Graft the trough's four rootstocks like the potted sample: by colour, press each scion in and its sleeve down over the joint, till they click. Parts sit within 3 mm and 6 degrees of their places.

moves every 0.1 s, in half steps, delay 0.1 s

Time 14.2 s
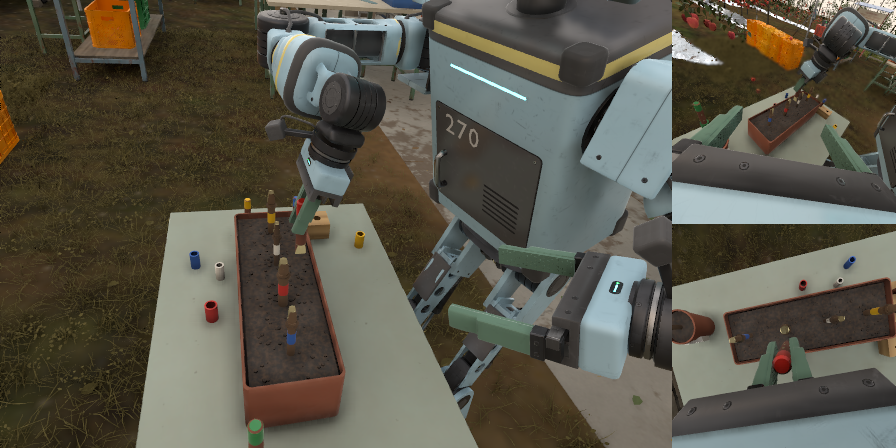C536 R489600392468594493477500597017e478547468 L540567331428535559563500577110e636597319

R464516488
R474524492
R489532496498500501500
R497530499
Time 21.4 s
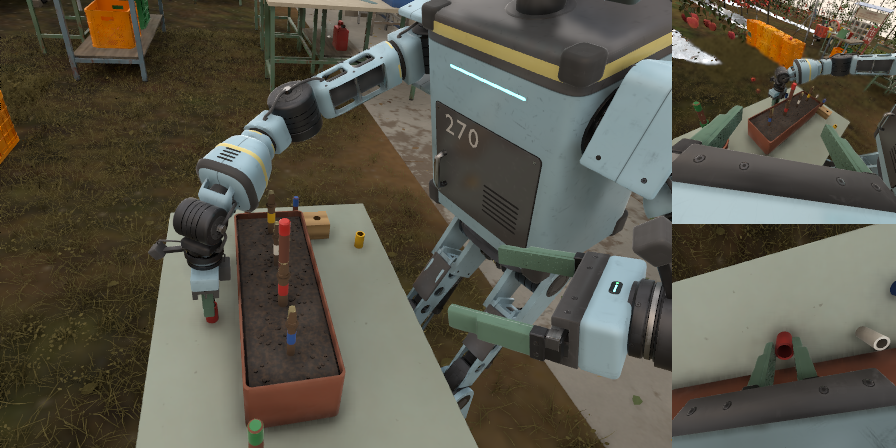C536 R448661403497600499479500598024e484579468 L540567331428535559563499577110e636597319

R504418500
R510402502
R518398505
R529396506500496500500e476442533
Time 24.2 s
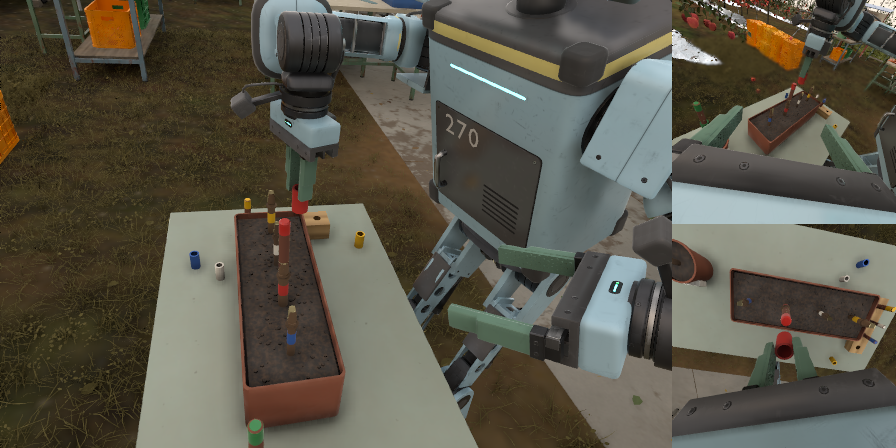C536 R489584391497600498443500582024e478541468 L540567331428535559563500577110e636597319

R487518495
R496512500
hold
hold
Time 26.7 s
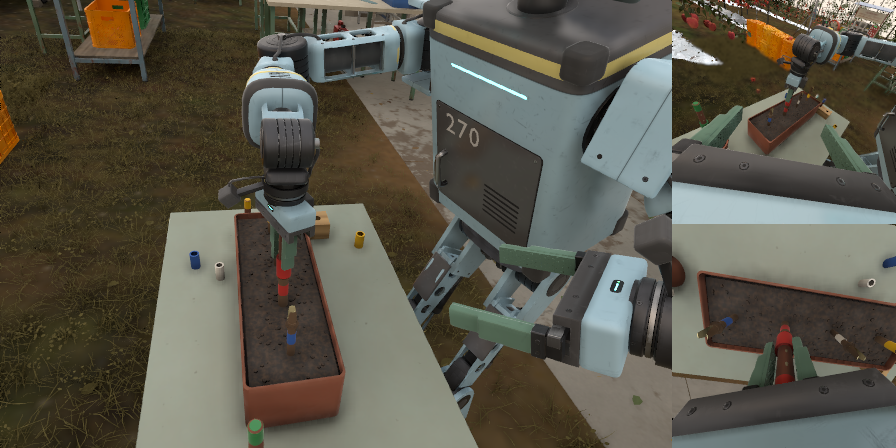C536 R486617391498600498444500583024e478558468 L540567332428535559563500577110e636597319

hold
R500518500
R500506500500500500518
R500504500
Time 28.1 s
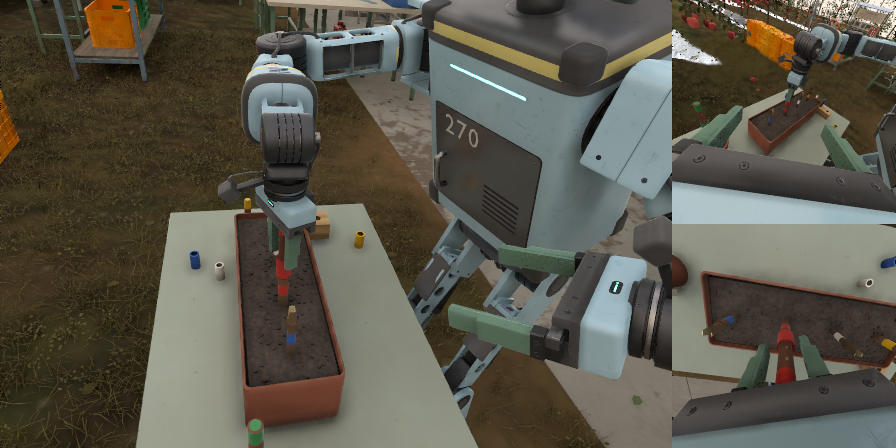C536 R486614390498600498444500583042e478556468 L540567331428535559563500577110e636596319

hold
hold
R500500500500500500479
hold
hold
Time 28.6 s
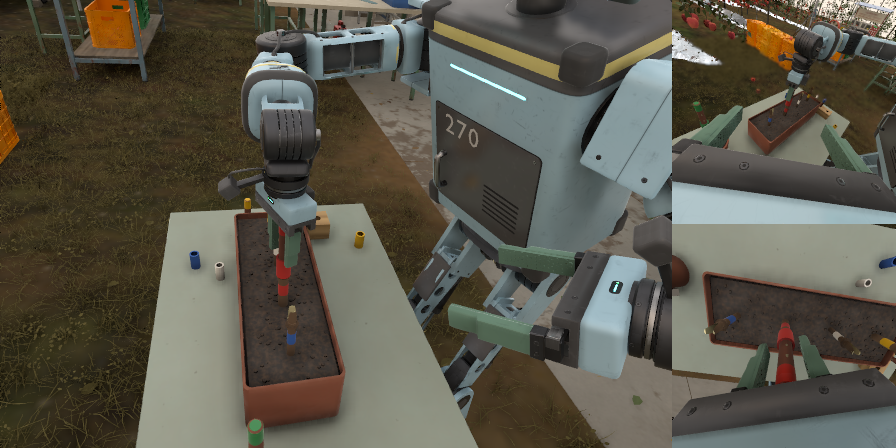C536 R486613390498600498444500583034e478556468 L540567331428535559563500577110e636597319

hold
R500502500
R500508500
R500514500
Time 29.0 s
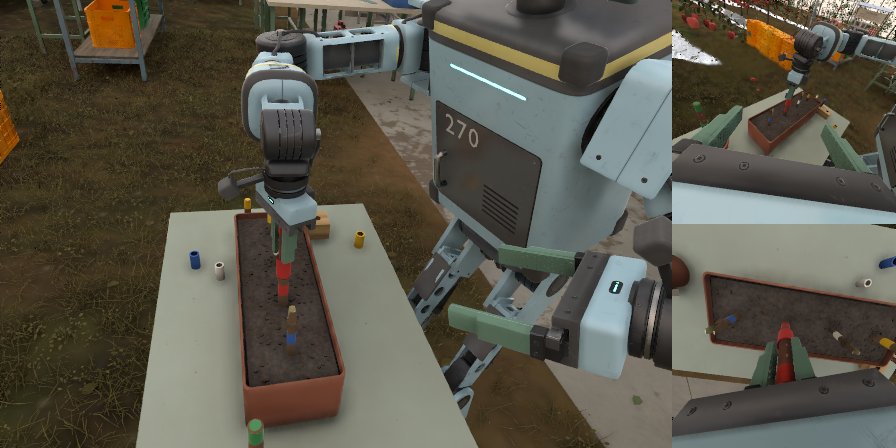C536 R486614390498600498444500583021e478556468 L540567331428535559563500577110e636597319

R500516500
R500518500
R500524500
R500530500
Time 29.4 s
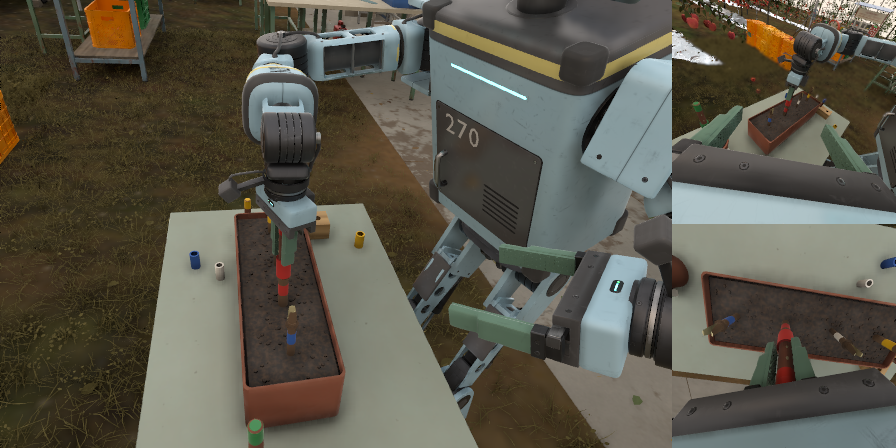C536 R486615390497600498444500583021e478557468 L540567332428535559563500577110e636596319

R500534500
R498540501
hold
hold
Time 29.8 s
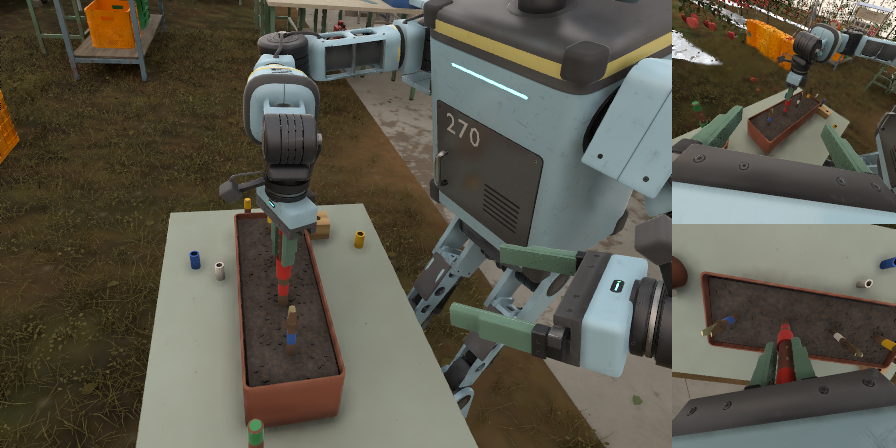C536 R486615390497600498444499583022e478557468 L540567332428535559563500577110e636597319

hold
hold
R500530500
R500518500
R500508500
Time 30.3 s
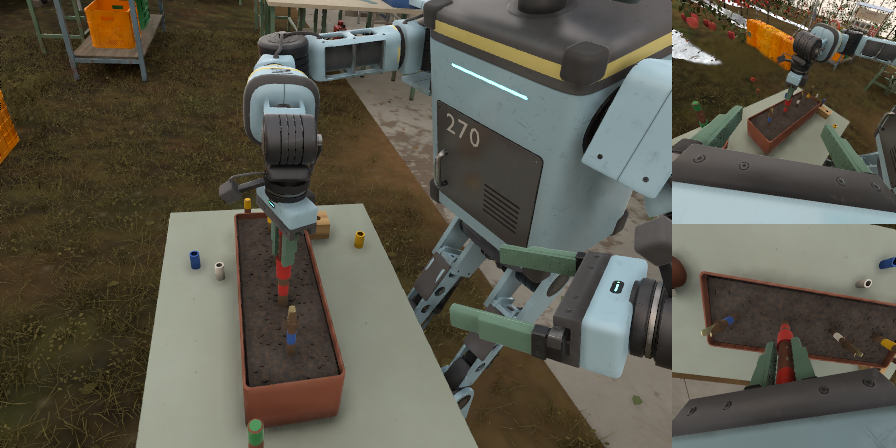C536 R486615390497600499444499583022e478557468 L540567332428535559563499577110e636597319

R500498500497500499516
R500496500
hold
hold
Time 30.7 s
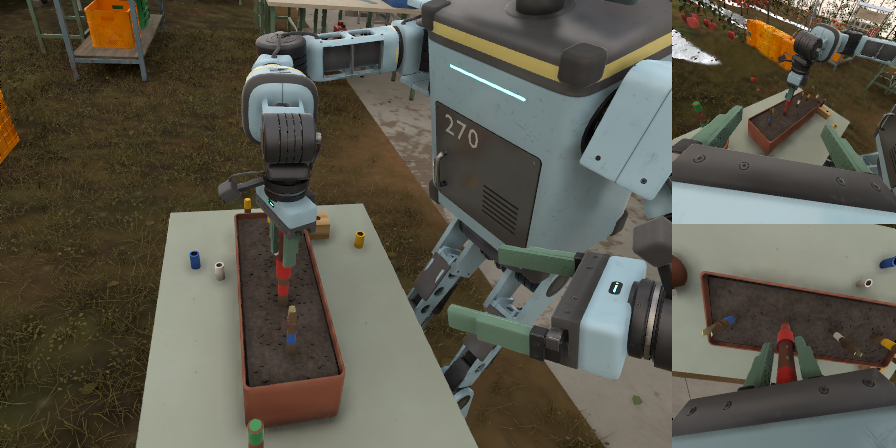C536 R486614390497600498444500583038e478557468 L540567331428535559563500577110e636597319

hold
hold
R501492502
R501480502
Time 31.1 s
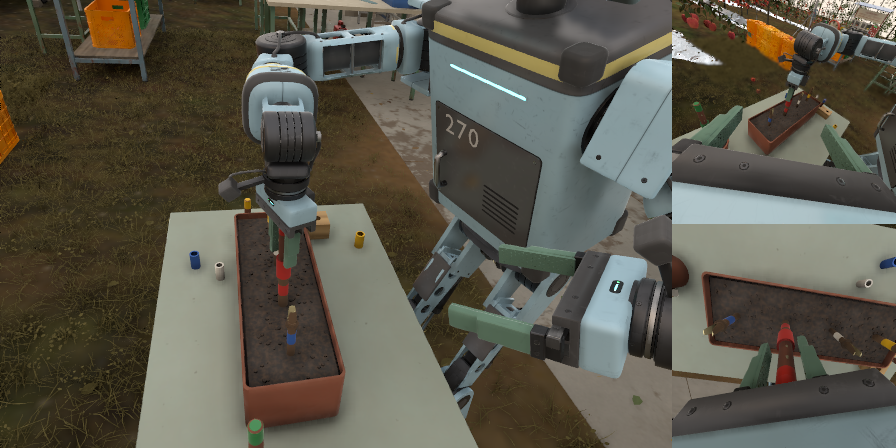C536 R486614391497600498444500583038e478556469 L540567331428535559563500577110e636596319

R503476501
R503478501
R503488501
R500496500
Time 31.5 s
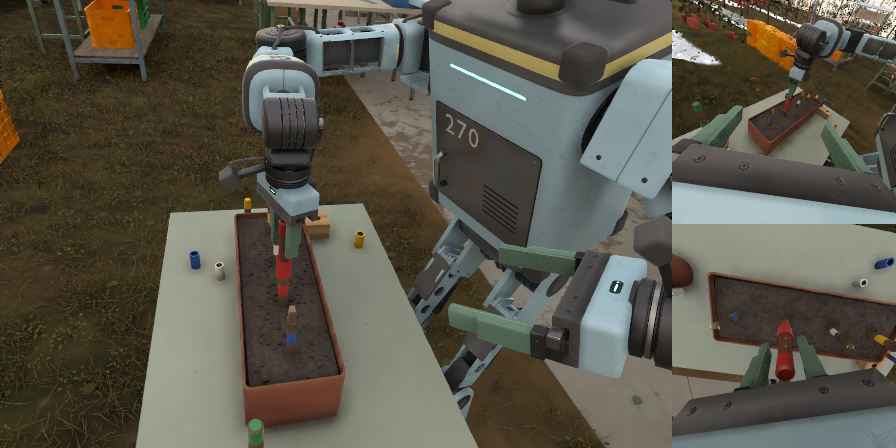C536 R486609391497600498444500583038e478554469 L540567331428535559563500577110e636596319

hold
R500502500502500499470
hold
hold
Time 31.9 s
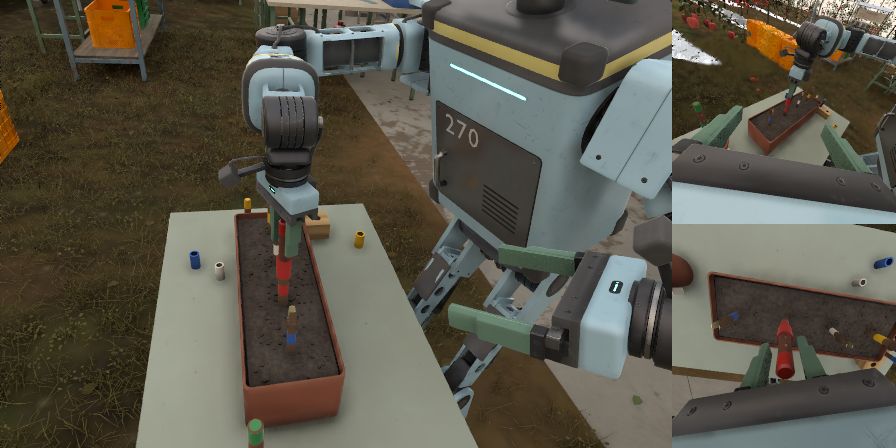C536 R486609391498600499444500583022e478554469 L540567331428535559563500577110e636596319

hold
hold
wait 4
R501500497500498500525
hold
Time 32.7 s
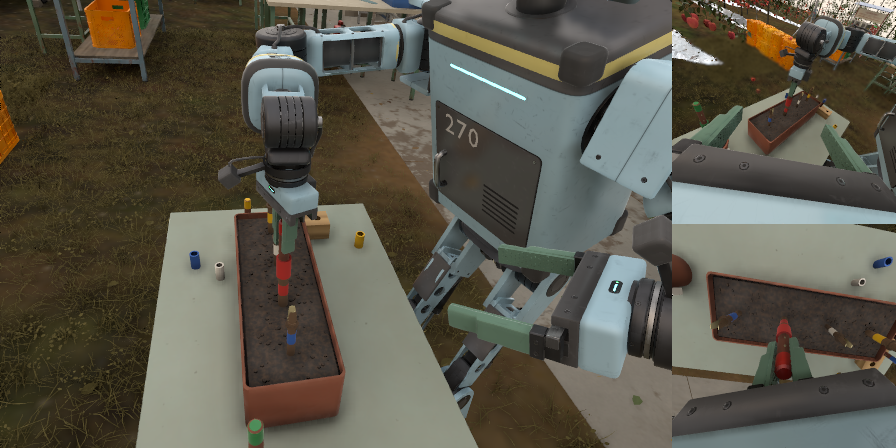C536 R486609391498600499444500583019e478554469 L540567331428535559563500577110e636597319

hold
hold
hold
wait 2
R500488500
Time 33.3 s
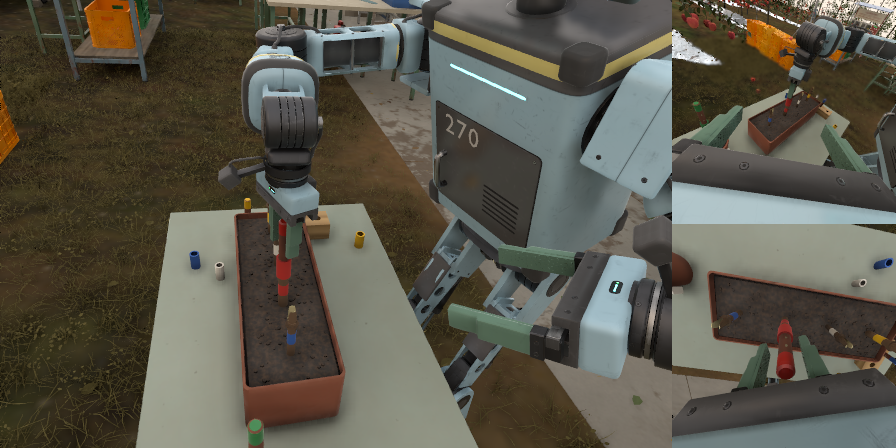C536 R486609391498600499443500582042e478554468 L540567331428535559563500577110e636597319

R501470502
R502442504
R501424511
R495422540498504501500
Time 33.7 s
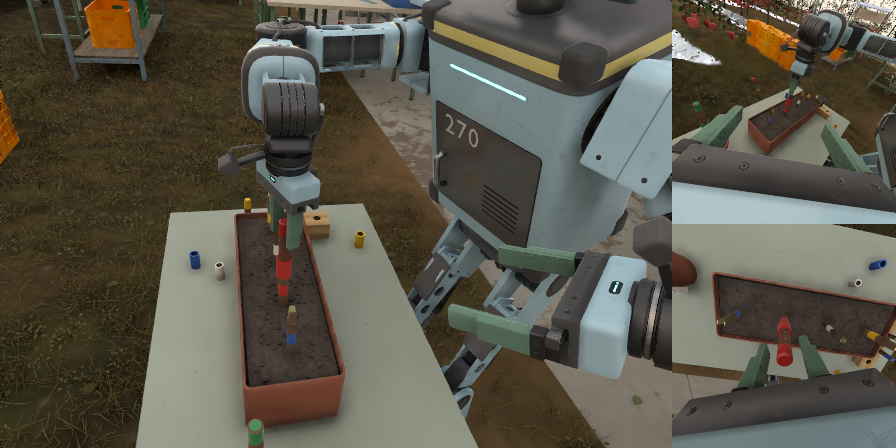C536 R486600391498600499443500582042e477548469 L540567331428535559563500577110e636597319

R487438572497508504500
R482468594498512505500
R478492603499514507500
R474512605498516510500e492500610
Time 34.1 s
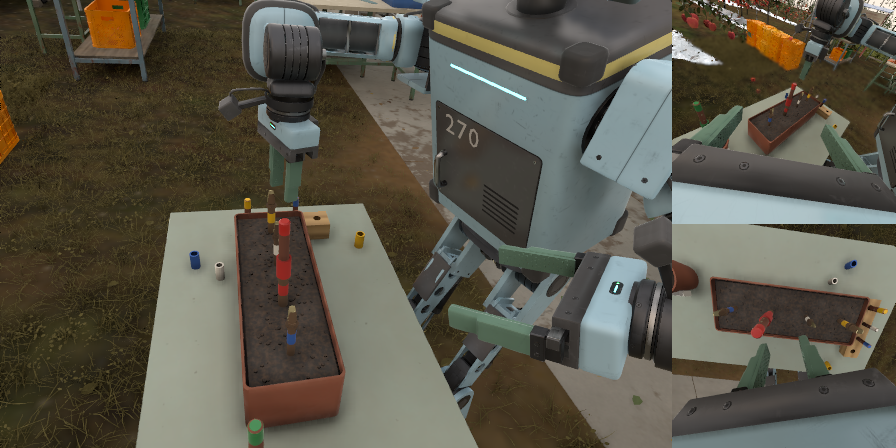C536 R483589408494600497449500586042e473544488 L540567331428535559563500577110e636597319

R473524603498518510500
R473532603498518510500
R472538601496518511497
R475542598497520512497
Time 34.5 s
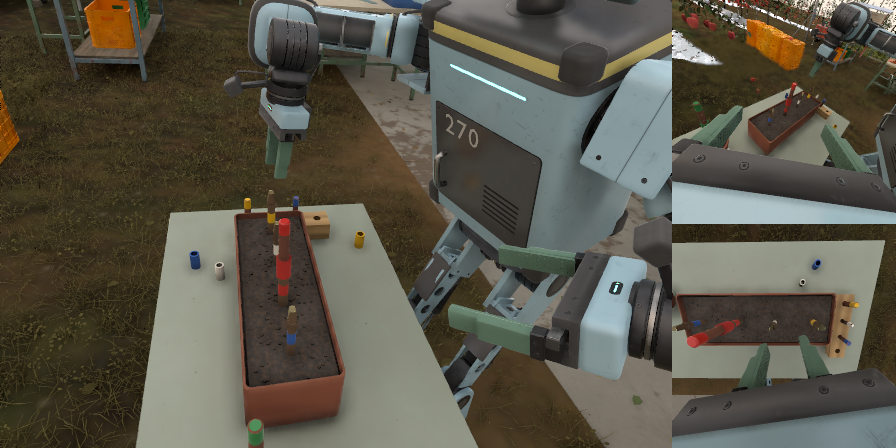C536 R477594430486599496461498592042e475547513 L540567331428535559563500577110e636597319

R482548597499520512500
R486556593496520511500
R492562587496520511500e541520591
R501568586498518510500e544518579
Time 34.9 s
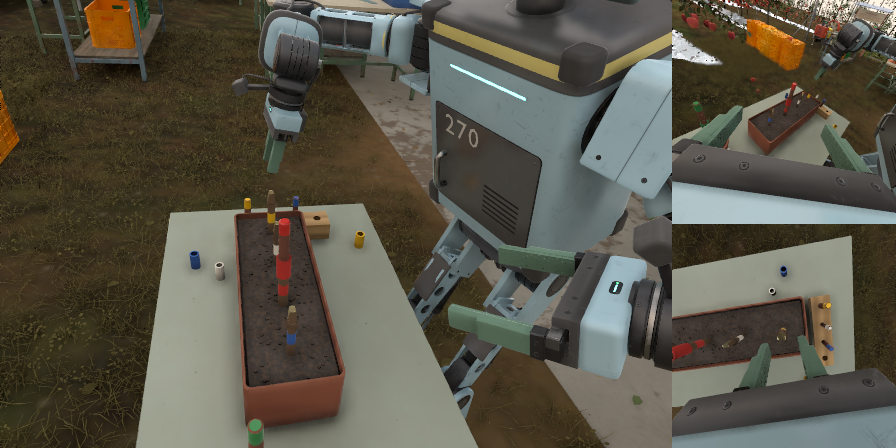C536 R473606451477597495476499597039e482552534 L540567331428535559563500577110e636597319

R507574581498516510500e546520574
R511576575498514510500
R511578570497514508500
R507580557498510505500
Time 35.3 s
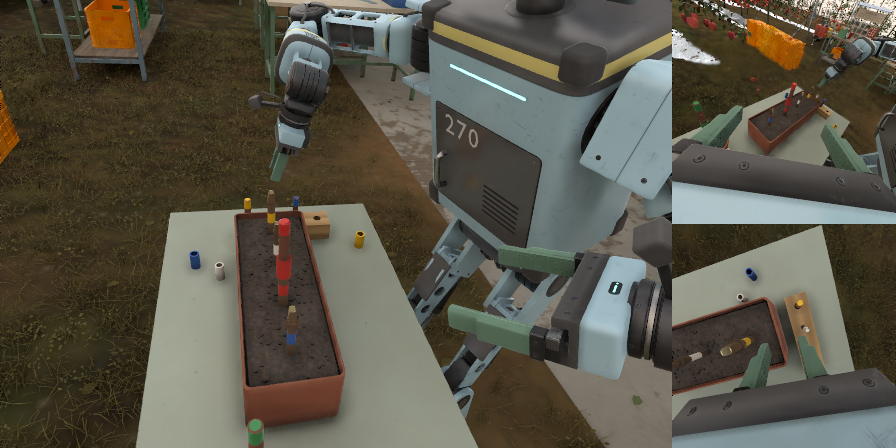C536 R475622469469595496487500599039e493557548 L540567331428535559563499577110e636597319

R501578539499506503500
R496560520
R496538506
R497518499
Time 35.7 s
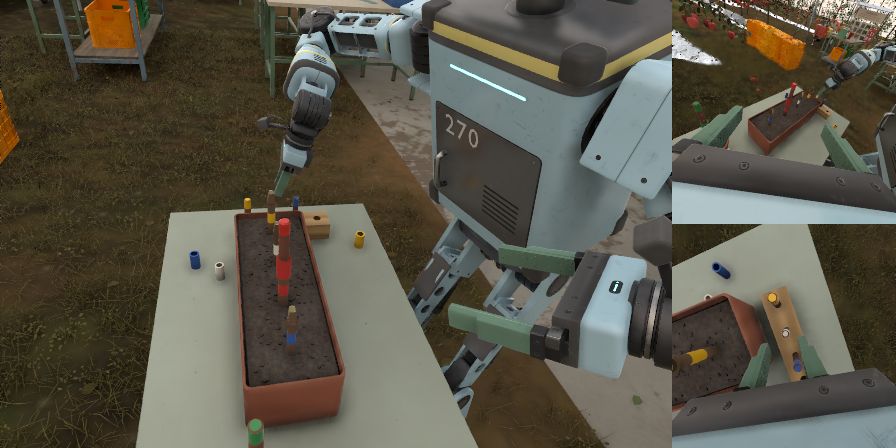C536 R475637476467594497492500600039e496560551 L540567331428535559563500577110e636597319

hold
R500500500
hold
R500500500500500500497
R498510501
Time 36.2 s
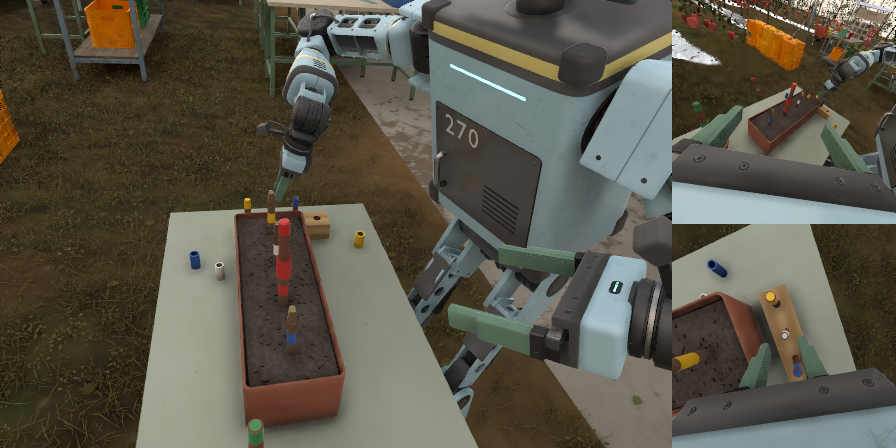C536 R475638476467595497491500600039e495561551 L540567331428535559563500577110e636597319

R496522500500500500496
R491534500
R487544500500500500497
R484548499e489514481
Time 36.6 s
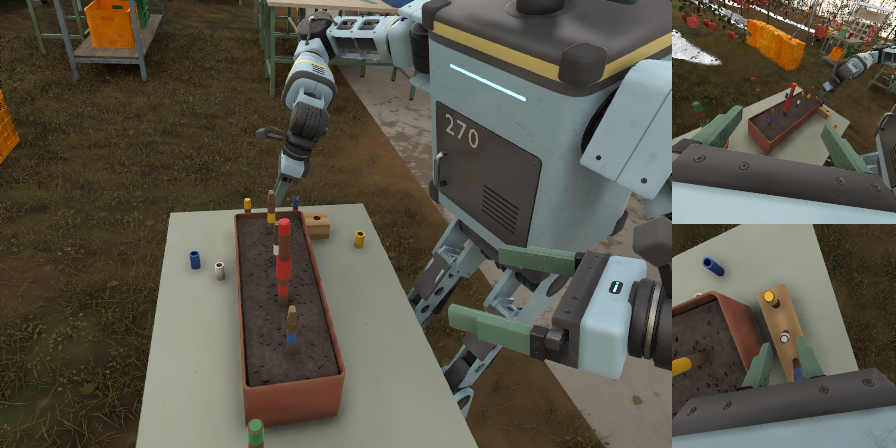C536 R473644476467595497491500600031e494563549 L540567331428535559563500577110e636597319

R484548499
R488536499
R494526501
R496512500
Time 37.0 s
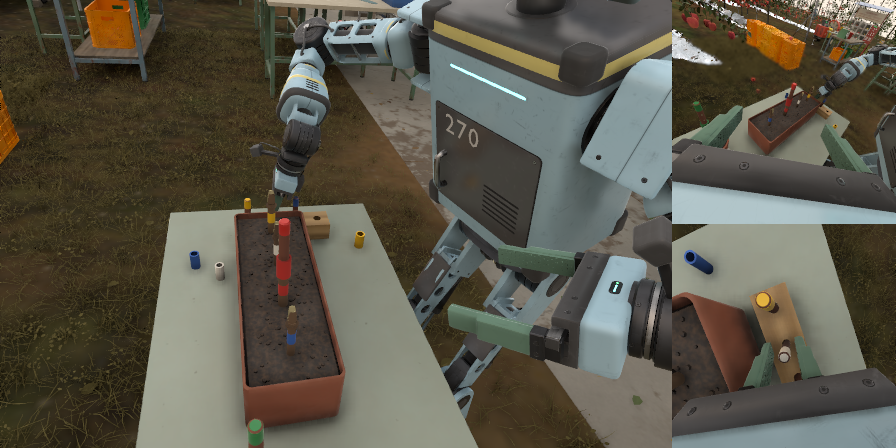C536 R470653476468595497491500600031e493566546 L540567331428535559563499577110e636597319

R497504499500500500497
hold
R500498500500500500492
hold
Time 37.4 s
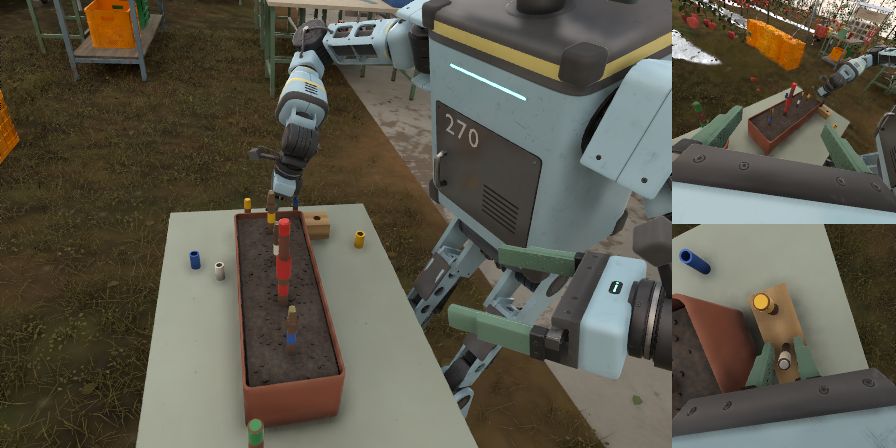C536 R469654476468595497491500600021e493566546 L540567331428535559563500577110e636597319

hold
R500500500500500500480
hold
hold
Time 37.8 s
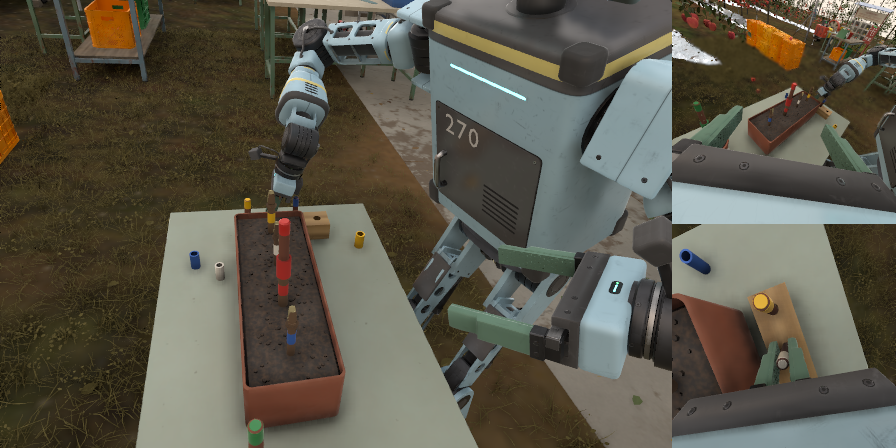C536 R470654476467595497491500600011e493566546 L540567331428535559563500577110e636597319

hold
hold
hold
R500488500
R500472500
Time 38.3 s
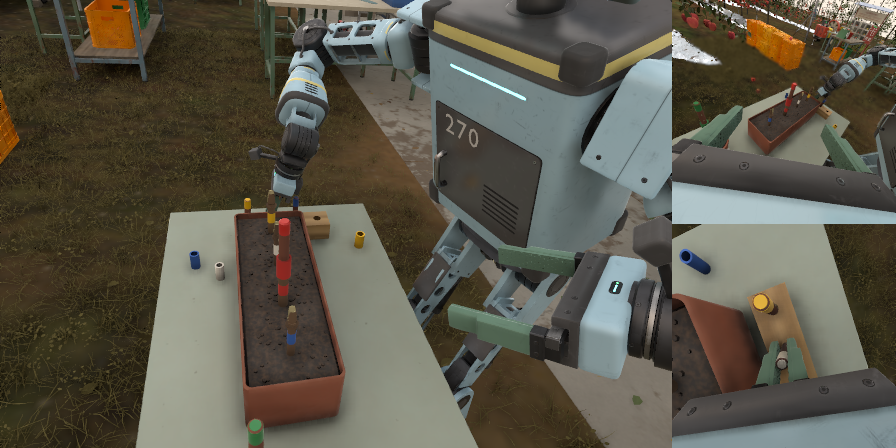C536 R470653476468595497491500600011e493566546 L540567331428535559563499577110e636597319

R500452500
R502438499
R499432498
R499434498
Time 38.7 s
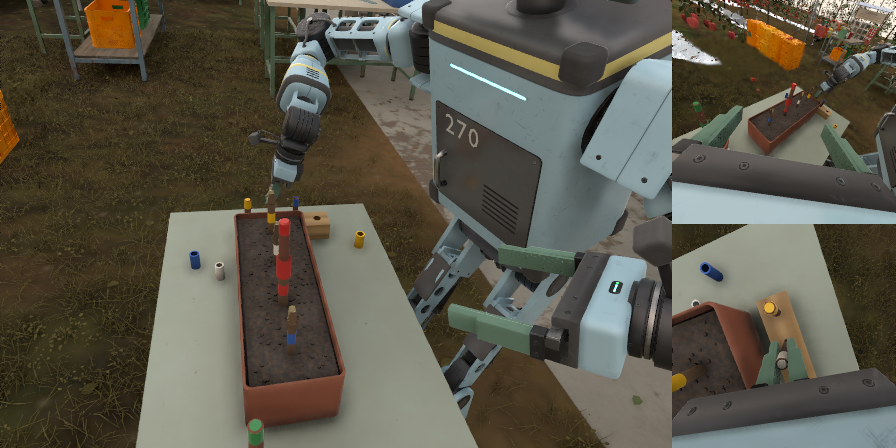C536 R470641476467594497491500600011e494561549 L540567331428535559563500577110e636597319

R499432498
R500432496e502472508
R501432493
R501434493
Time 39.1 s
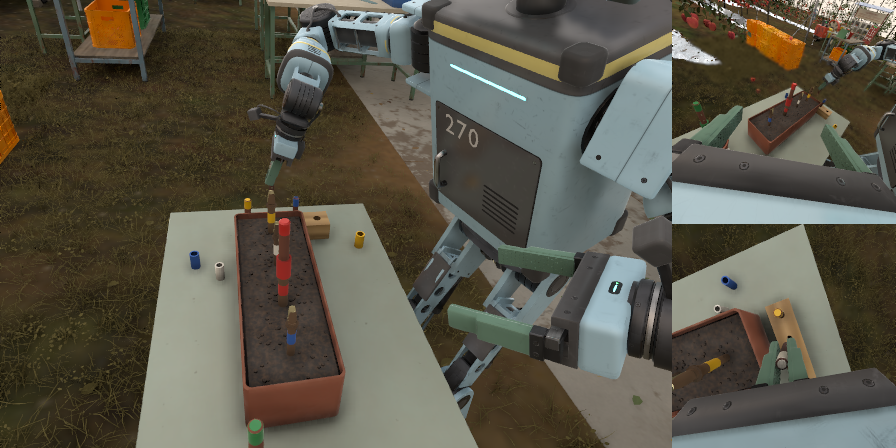C536 R470626475467594497491500600011e495556552 L540567331428535559563499577110e636597319

R500436491
R500434487
R502436481
R503438479500498500500
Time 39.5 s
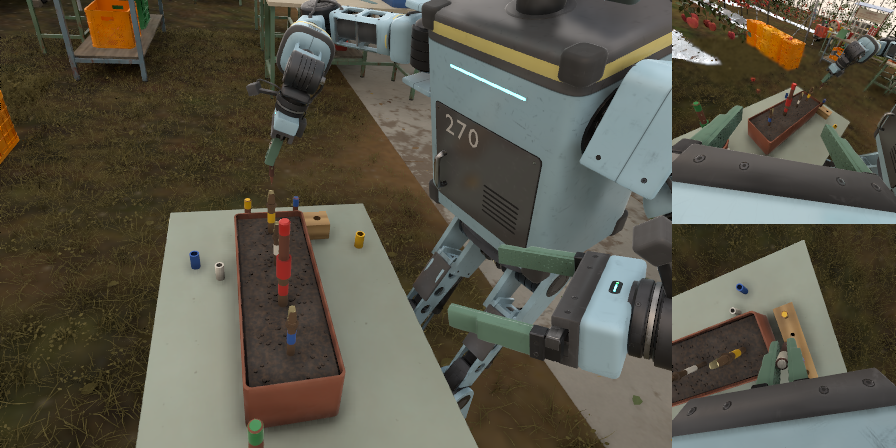C536 R470611472467594497492500600011e494552551 L540567331428535559563500577110e636597319

R503444474500494500500
R502452472500490500500
R502462472500478500500e489482485
R503472474500468500500
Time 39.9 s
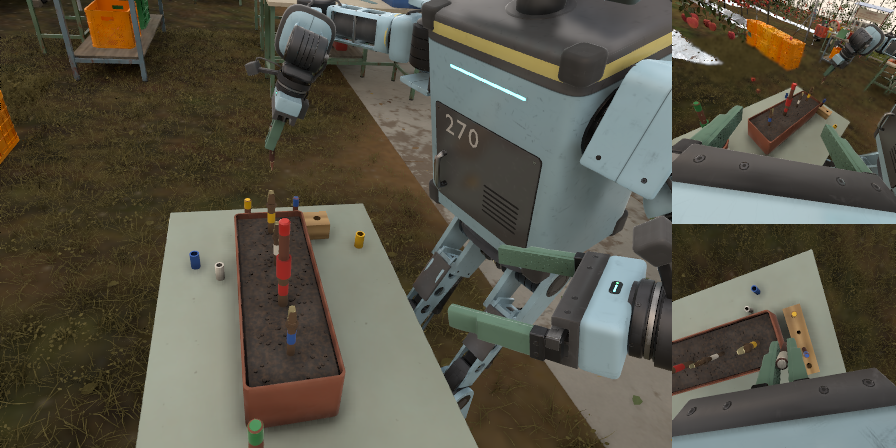C536 R471600466468594494482500598011e491549547 L540567331428535559563500577110e636597319

R503480474500464500500
R503484474499462498500
R505486473499462498500
R505490473500462500500
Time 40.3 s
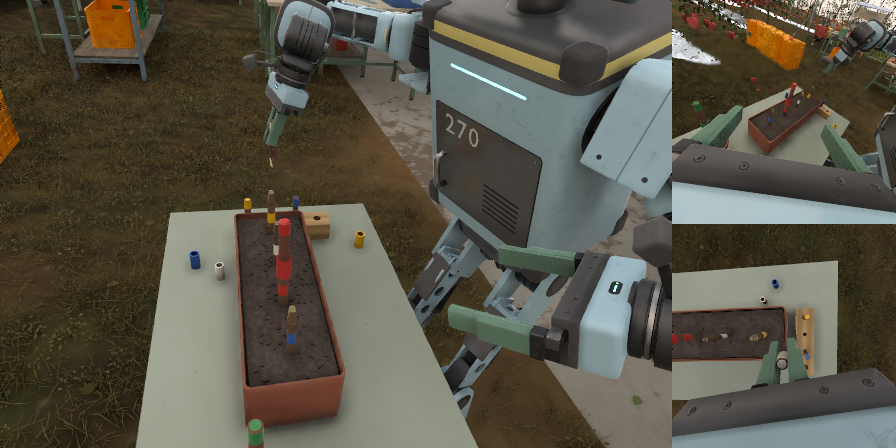C536 R472596460471595485455500589011e490548546 L540567331428535559563499577110e636596319

R504492471500462500500
R505494469500464500500
R505498469500464500500
R507500468499462498500
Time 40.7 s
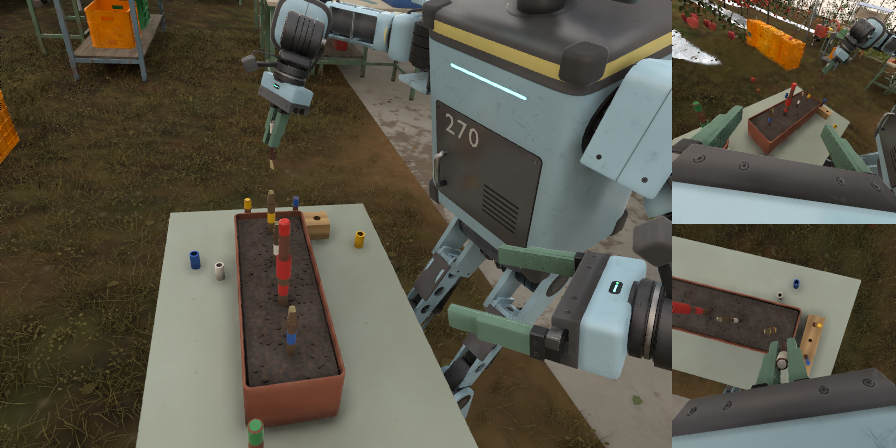C536 R473595454476595478432499573011e488548543 L540567331428535559563500577110e636596319

R507500468499462498500e489494481
R507500468500464500500
R506498466500464500500
R507498468500462500500
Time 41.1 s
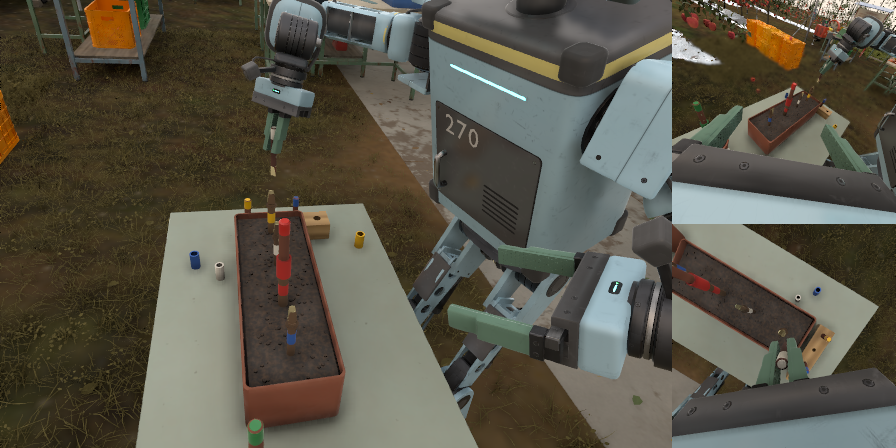C536 R475595447484595473414500551011e485547539 L540567331428535559563500577110e636597319

R507500468500462500500
R506500466499462498500
R507500463499464498500
R509500463500464500500
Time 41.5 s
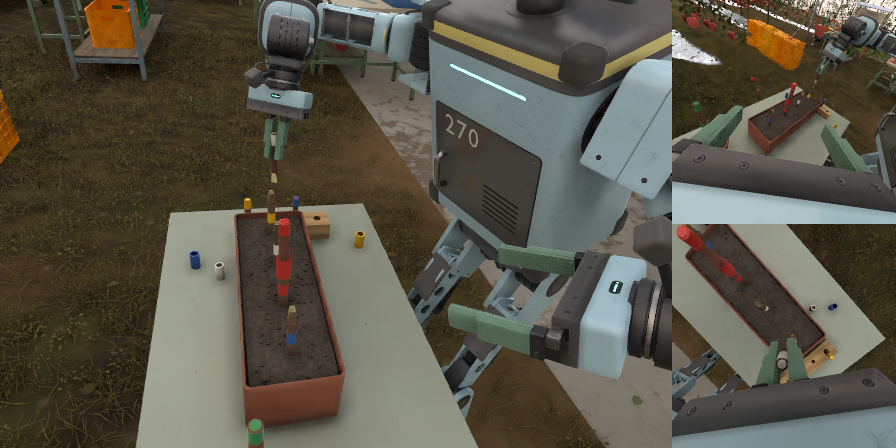C536 R476595439493595469403500524011e482548533 L540567331428535559563500577110e636597319

R508500461500462500500
R508502456500464500500
R512508450500470500500e481498454
R513514448500476500500
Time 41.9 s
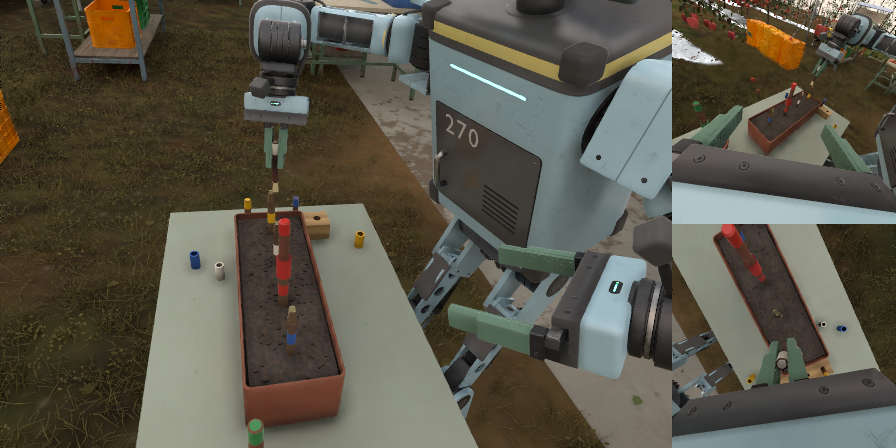C536 R479596429501595469400500498011e478548524 L540567331428535559563500577110e636597319

R510516456500486500500
R505516469
R502510486
hold
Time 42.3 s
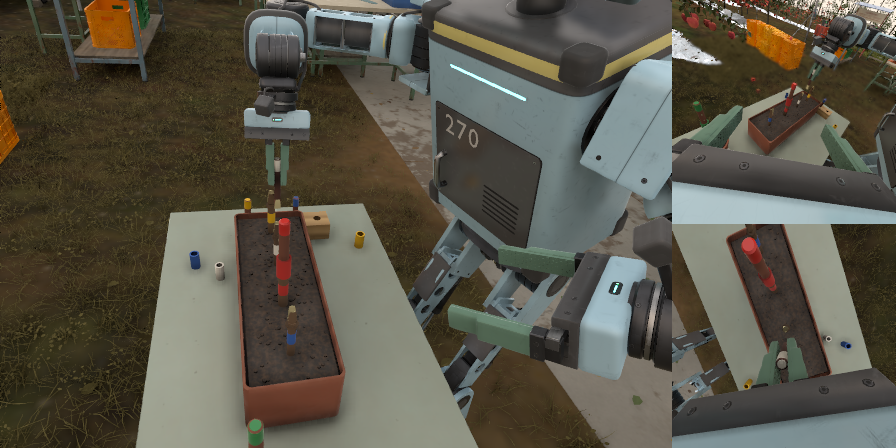C536 R480599422503595469400500491011e476550517 L540567331428535559563499577110e636597319

hold
hold
R501504488
R502510475
R502522472
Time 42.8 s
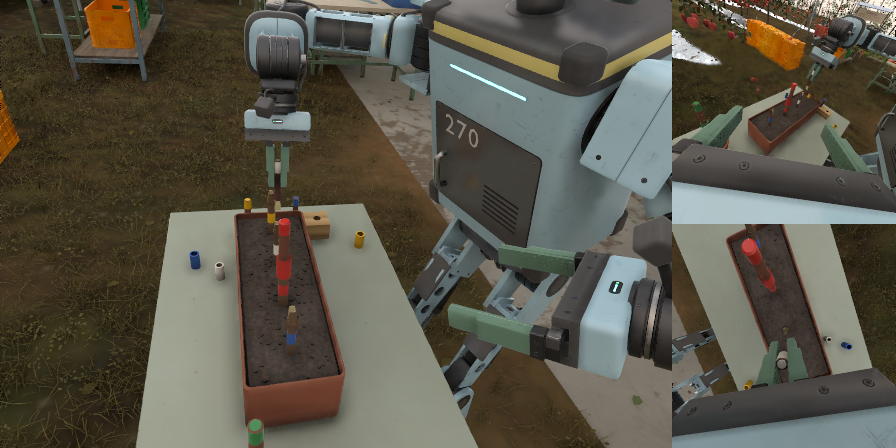C536 R480599420503595469400500491011e475550514 L540567331428535559563500577110e636597319

R502530477
R503534488
R501532497
R500526500
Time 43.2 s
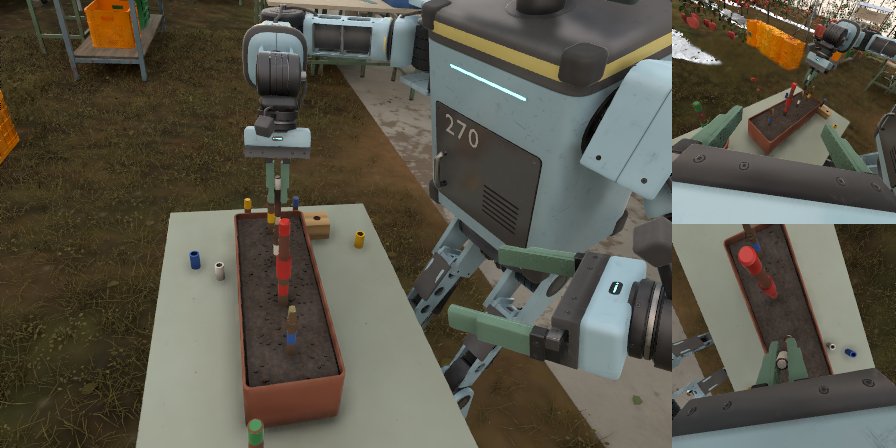C536 R481606416503595469400500491011e475554511 L540567331428535559563499577110e636597319

R500518500
R502514499
R502518499
R502524499
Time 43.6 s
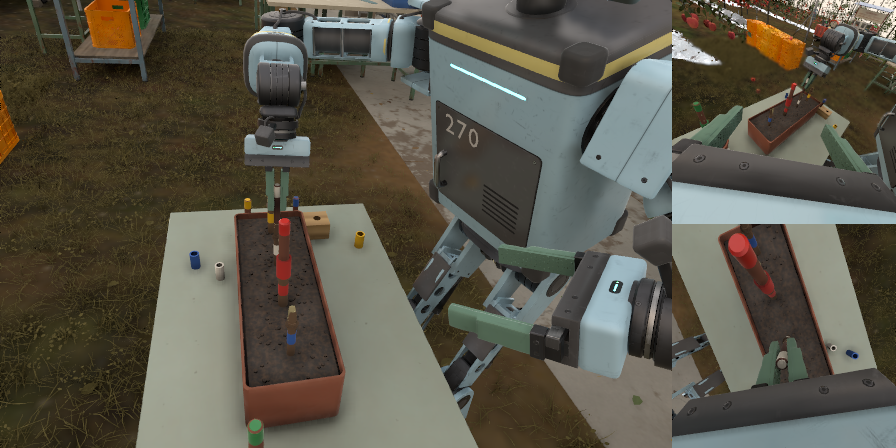C536 R481608416502595469400499492011e475555511 L540567331428535559563500577110e636597319

R502528499
R503530501
hold
hold
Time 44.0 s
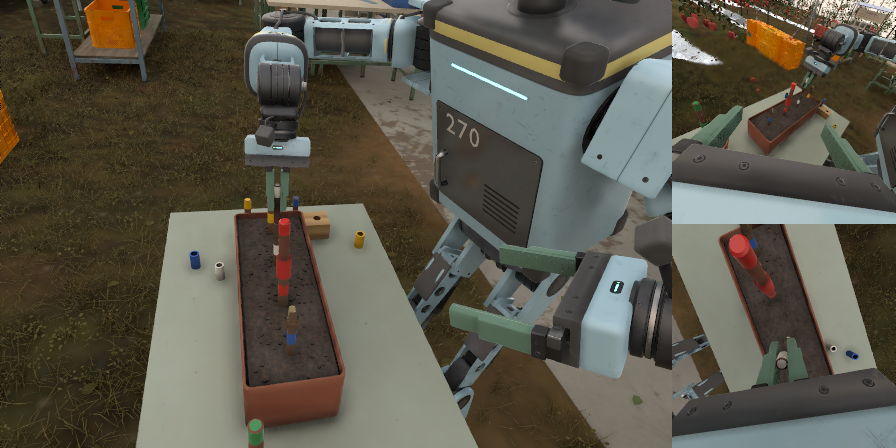C536 R481608416502595468400499492011e475555511 L540567332428535559563500577110e636597319

hold
R503516501
R503506501503500496521
R503502501
hold
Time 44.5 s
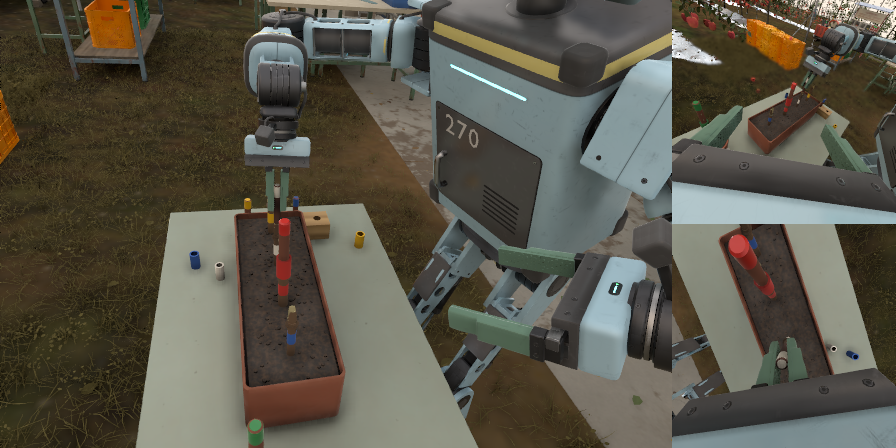C536 R481609416503595469400500492019e475555511 L540567331428535559563499577110e636597319

hold
hold
hold
hold
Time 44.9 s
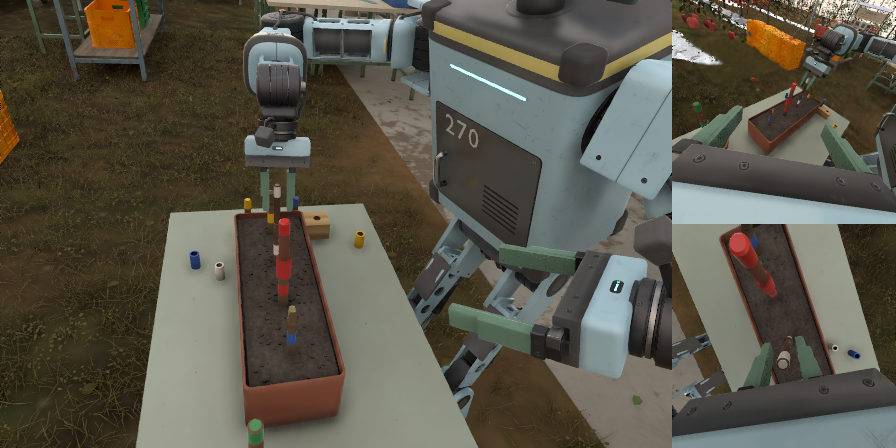C536 R481608416503595469400500492032e475555511 L540567331428535559563500577110e636597319

R500488504
R500472509
R497448517e502468519
R494430525
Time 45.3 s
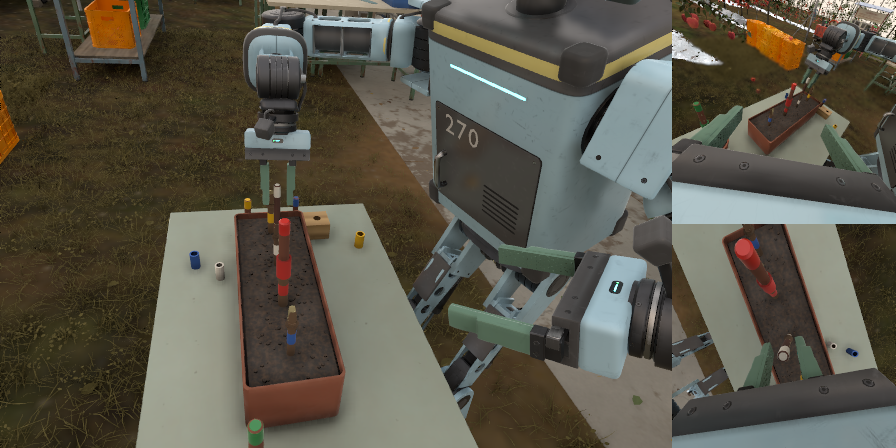C536 R481602418503595469400500492032e475551513 L540567331428535559563500577110e636597319

R480434534502504499500
R466454536504512498503
R461484529506522495500
R461514521510530493500
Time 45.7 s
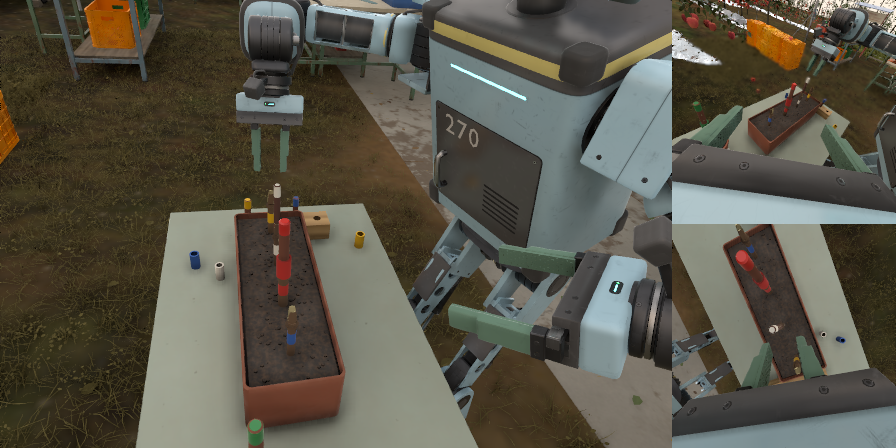C536 R474592425502596471400502501035e476546518 L540567331428535559563500577110e636597319

R463536515512534492500
R464542513510534493500
R465542510510534493500
R467542509510534493503
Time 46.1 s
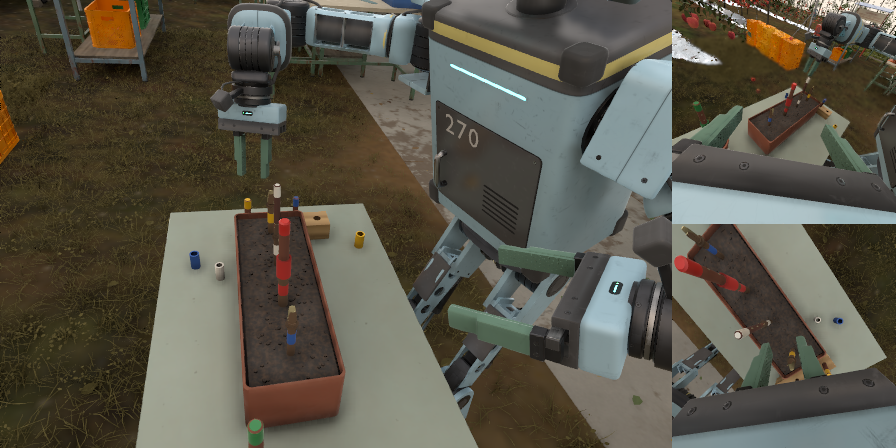C536 R466600428501598479404507527035e476549517 L540567331428535559563500577110e636597319

R469544510510534493500
R469542510510534493504
R473540508510534493500
R475542507510534493500e495506480
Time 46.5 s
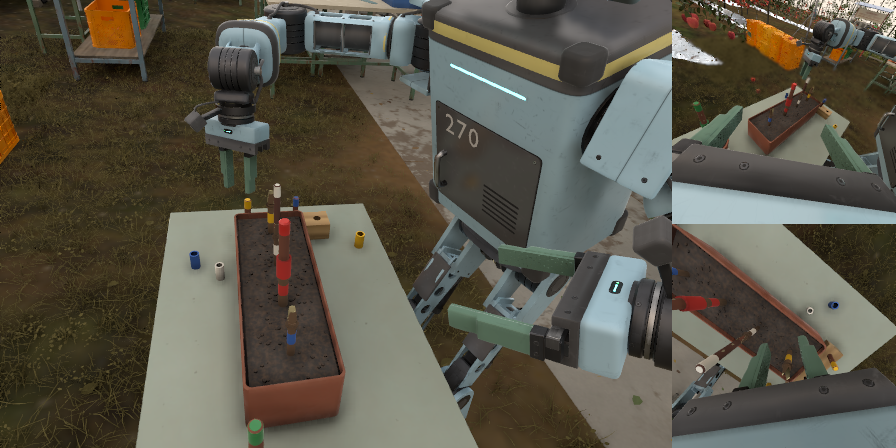C536 R460609430502599486415509552039e475552514 L540567331428535559563500577110e636596319

R476542505510534493500
R476542505510534493500
R478544506510534493500
R482546504512534492503
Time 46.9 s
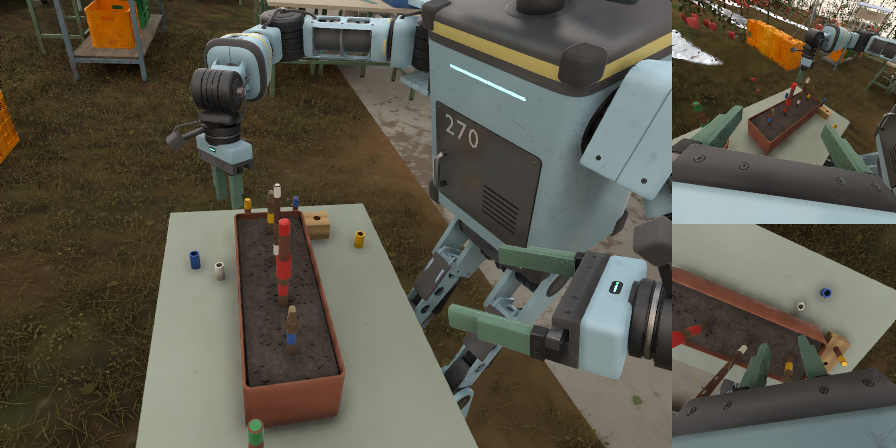C536 R454619432505600493432509573039e474555509 L540567331428535559563500577110e636597319

R483548501512534492500
R483550501511534495500
R482554504511534495500
R481556502510534493503
